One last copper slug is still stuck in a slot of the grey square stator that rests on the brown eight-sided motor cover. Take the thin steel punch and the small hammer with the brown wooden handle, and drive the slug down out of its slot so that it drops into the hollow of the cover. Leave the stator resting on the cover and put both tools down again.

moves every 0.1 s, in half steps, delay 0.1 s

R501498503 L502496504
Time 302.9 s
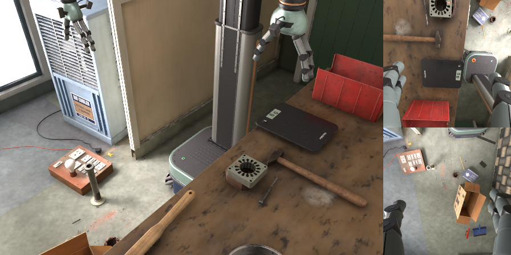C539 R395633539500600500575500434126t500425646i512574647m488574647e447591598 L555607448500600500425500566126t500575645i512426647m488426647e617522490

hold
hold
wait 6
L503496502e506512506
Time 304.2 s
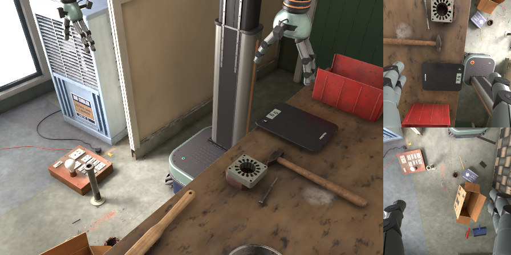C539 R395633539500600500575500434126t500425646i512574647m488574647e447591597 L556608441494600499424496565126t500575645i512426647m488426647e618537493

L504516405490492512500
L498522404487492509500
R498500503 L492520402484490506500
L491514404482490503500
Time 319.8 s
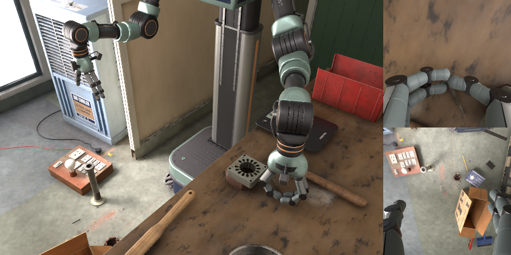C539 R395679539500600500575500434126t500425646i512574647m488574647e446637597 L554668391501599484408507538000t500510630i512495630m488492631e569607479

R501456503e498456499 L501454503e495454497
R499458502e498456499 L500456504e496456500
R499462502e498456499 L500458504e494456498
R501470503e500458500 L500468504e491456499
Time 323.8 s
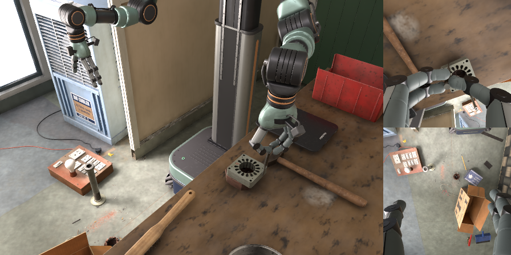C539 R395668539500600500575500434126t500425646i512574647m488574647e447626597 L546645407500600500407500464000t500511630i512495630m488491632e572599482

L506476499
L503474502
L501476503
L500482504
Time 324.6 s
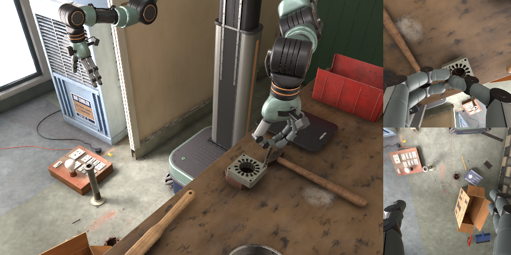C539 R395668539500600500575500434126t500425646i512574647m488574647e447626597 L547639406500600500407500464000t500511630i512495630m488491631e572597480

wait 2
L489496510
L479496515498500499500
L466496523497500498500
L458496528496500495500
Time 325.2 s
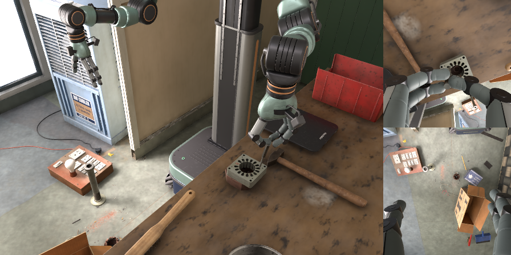C539 R395668539500600500575500434126t500425646i512574647m488574647e447626597 L543639408501600499407500463000t500511630i512495630m488491631e571598481

L452496531496500495500
L453496529496500495500
L457496527495500497500
L466498523497500498500
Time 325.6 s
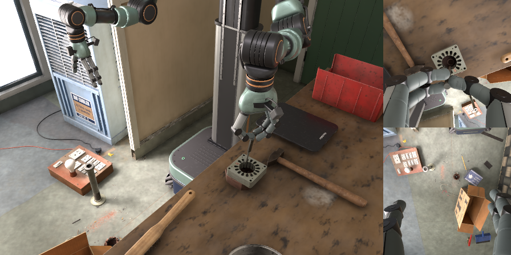C539 R395668539500600500575500434126t500425646i512574647m488574647e447626597 L535638412504600496407502463000t500511630i512495630m488491631e568602483

L478502516
L486506510498500499500
R501498503 L494504506
hold
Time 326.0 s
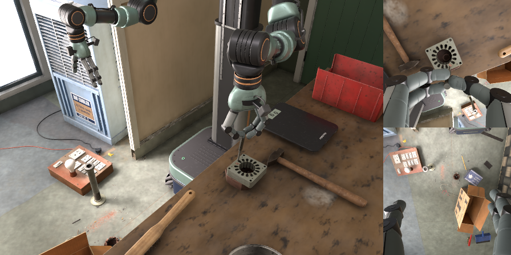C539 R395668539500600500575500434126t500425646i512574647m488574647e447626597 L531640415505600494407503463000t500511630i512495630m488491631e564605485

hold
L502500501
L500502500
L500506500
L499506502
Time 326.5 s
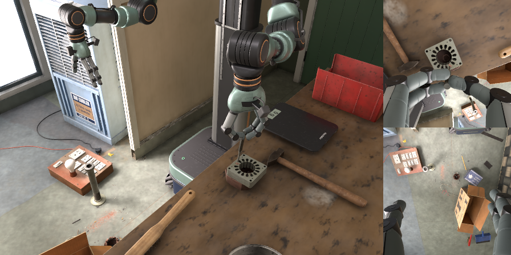C539 R395668539500600500575500434126t500425646i512574647m488574647e447626598 L531640415505600494407503463000t500511630i512495630m488491631e564605485

L500508504
L500506504
L501504503503500502500
L501500503504500505500
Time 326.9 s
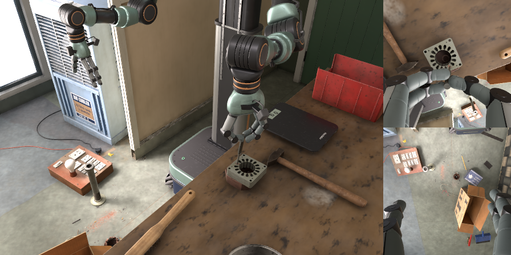C539 R395668539500600500575500434126t500425646i512574647m488574647e447626598 L530642415505600494407503463000t500511630i512495630m488491631e564606486

L501500503508500510500
L503500502510500514500
L503500502512500515500
L502500501512500515500
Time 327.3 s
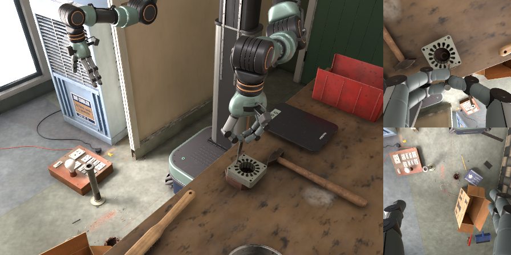C539 R395668539500600500575500434126t500425646i512574647m488574647e447626597 L531643415498600501407498463000t500511630i512495630m488491631e566603484

L501500503509500513500
L501500503506500509500
hold
hold
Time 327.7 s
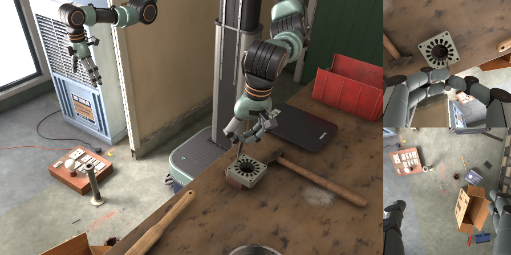C539 R395668539500600500575500434126t500425646i512574647m488574647e447626597 L530643415490599507407493463000t500511630i512495630m488491631e567601483

hold
Lt500499500m500503499
Lt500500499m500501500
Lt500502500i500498500m500498500
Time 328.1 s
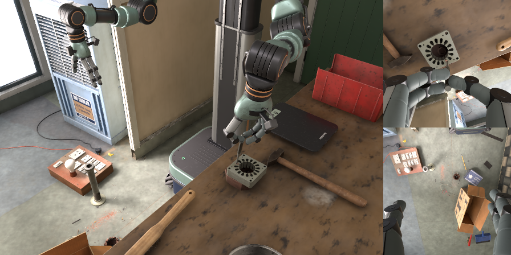C539 R395668539500600500575500434126t500425646i512574647m488574647e447626597 L530643415490599507407493463000t500511630i512495630m488491631e567601483

Lt500503500i500497500m500497500
hold
hold
Lt500499500i500496501
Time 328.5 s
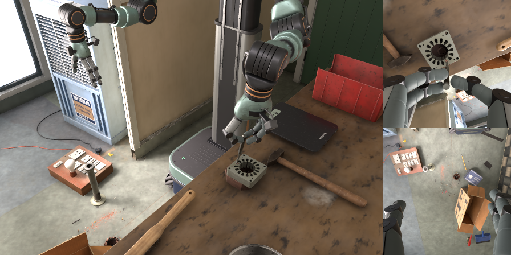C539 R395668539500600500575500434126t500425646i512574647m488574647e447626597 L530643415490599507407493463006t500514630i512493630m488489631e567601483

hold
hold
hold
hold
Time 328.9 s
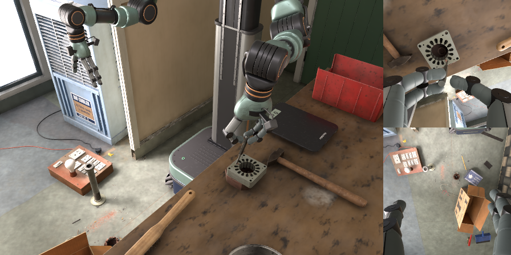C539 R395668539500600500575500434126t500425646i512574647m488574647e447626597 L530643415490599507407493463006t500512630i512490631m488488631e567601483

L497498505497500498500
L492498509493500496500
L487500513493500493500
L487500513491500492500
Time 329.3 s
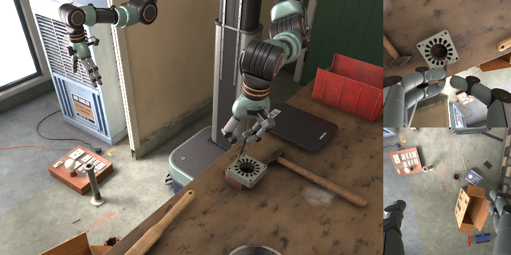C539 R395668539500600500575500434126t500425646i512574647m488574647e447626597 L529643415492600504407494463006t500512630i512490631m488488631e567602483

L488500511491500492500
L491500511493500493500
L496498507
hold
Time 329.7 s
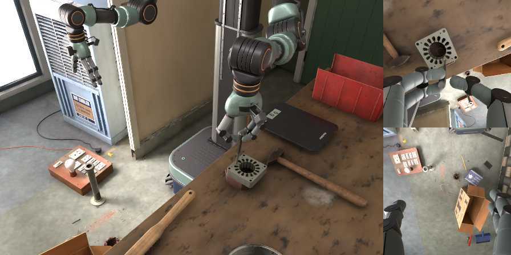C539 R395668539500600500575500434126t500425646i512574647m488574647e447626597 L527644417498600499407497464006t500512630i512490631m488488631e565606486

hold
L501498503m500501500
hold
hold
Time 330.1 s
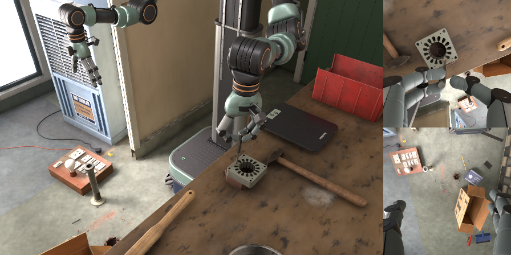C539 R395668539500600500575500434126t500425646i512574647m488574647e447626597 L527644417497600499407497464006t500512630i512490631m488489631e565606486

hold
L498500503t500494500i500505500m500505500
hold
L499502502i500505500m500506500
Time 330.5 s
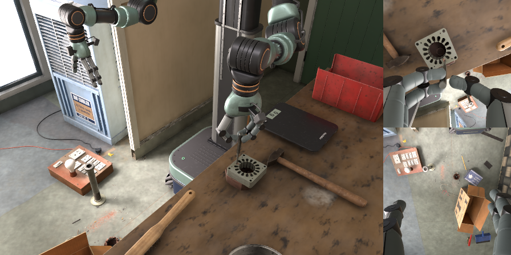C539 R395668539500600500575500434126t500425646i512574647m488574647e447626597 L527644417497600499407497464002t500510630i512491631m488491631e565606486

L499502502t500499499i500501499m500501499
L498504503t500499498i500501499m500501499
L498504503
L497506501t500498499i500502499m500502499
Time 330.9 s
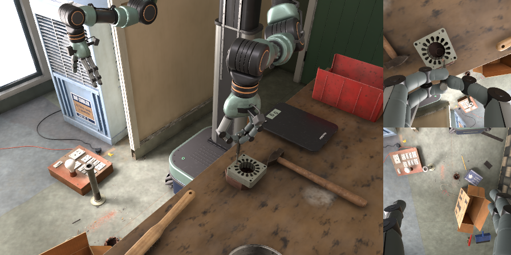C539 R395668539500600500575500434126t500425646i512574647m488574647e447626597 L526645417497600499407497464000t500507629i512494630m488494630e564606486

L497508501
L496512502
L498514503i500501500
L499508502
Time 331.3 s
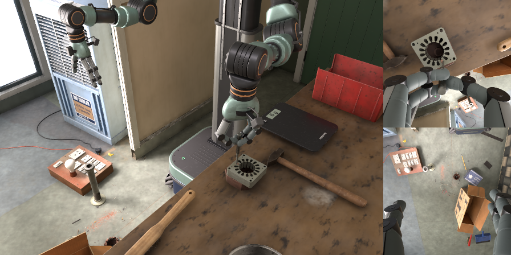C539 R395668539500600500575500434126t500425646i512574647m488574647e447626597 L526648416497600499407497464000t500506629i512495629m488495630e563606486

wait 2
L501498503
hold
L501504503
L502512504
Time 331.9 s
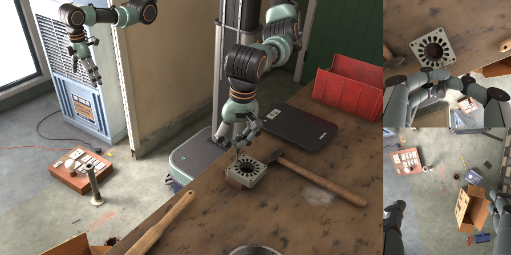C539 R395668539500600500575500434126t500425646i512574647m488574647e447626597 L526648416497600499407497464000t500506629i512495630m488495630e563607486

L502522504
L501526503
L501524503
L501518503
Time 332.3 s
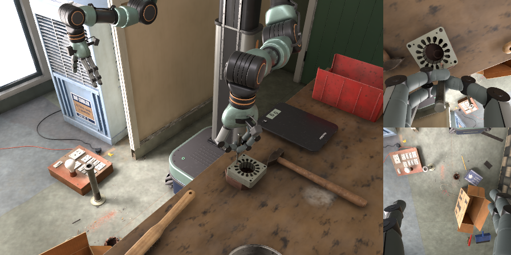C539 R395668539500600500575500434126t500425646i512574647m488574647e447626597 L526653416497600499407497464000t500506629i512495630m488495630e563608487

L501512503
hold
hold
hold
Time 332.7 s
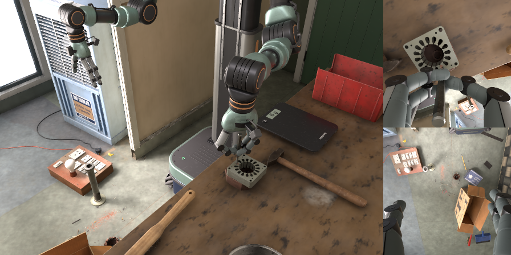C539 R395668539500600500575500434126t500425646i512574647m488574647e447626597 L526655416497600499407497464000t500506629i512495630m488495630e563608488

L499504502
L499510502499500502500
L499514502
L501518503
L501520503
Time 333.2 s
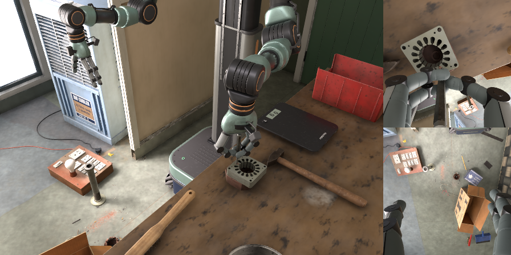C539 R395668539500600500575500434126t500425646i512574647m488574647e447626597 L526657416497600499407496464000t500506629i512495630m488495630e563609488

L501518503
L501514503
L501508503
hold
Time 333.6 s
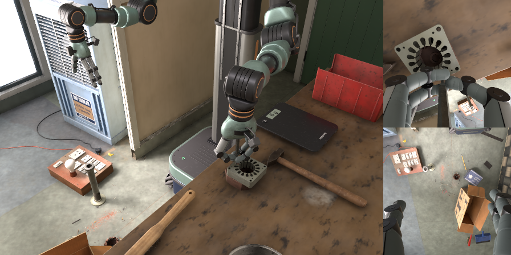C539 R395668539500600500575500434126t500425646i512574647m488574647e447626597 L526661416497600499407496464000t500506629i512495630m488495630e562609489

hold
hold
L501506503
L501508503
L502510504
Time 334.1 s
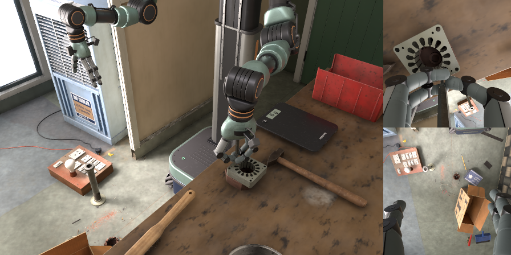C539 R395668539500600500575500434126t500425646i512574647m488574647e447626597 L525662416497600498407496464000t500506629i512495630m488495630e562609489

L502512504
L502516504
L503518502
hold
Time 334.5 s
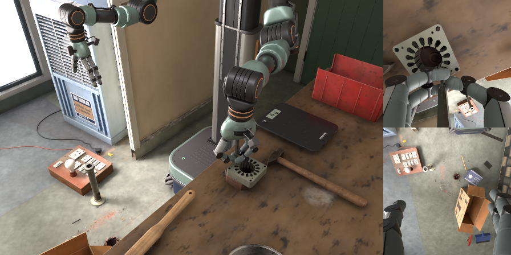C539 R395668539500600500575500434126t500425646i512574647m488574647e447625597 L525662416497600498407496464000t500506629i512495630m488495630e562609489

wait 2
L504522505
L504528505
L506532506
L507538507
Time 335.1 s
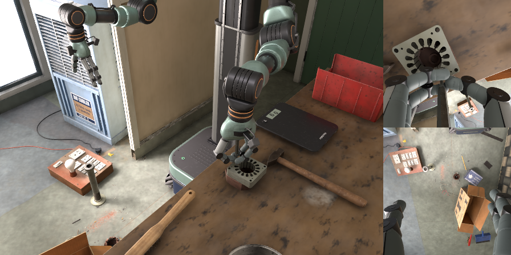C539 R395668540500600500575500434126t500425646i512574647m488574647e447625597 L525662416497600497407496464000t500506629i512495630m488495630e562609489

L507544507
L507548507
L507554507
L508558505
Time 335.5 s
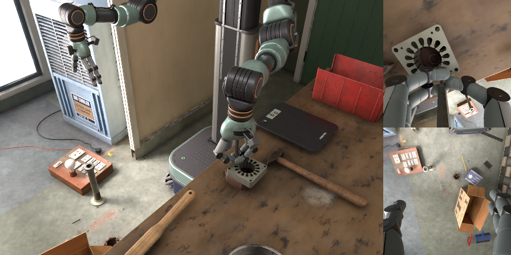C539 R395668540500600500575500434126t500425646i512574647m488574647e446625597 L525662416497600496407496464000t500506629i512495630m488495630e561609489

L510558506
hold
hold
hold
L512560508
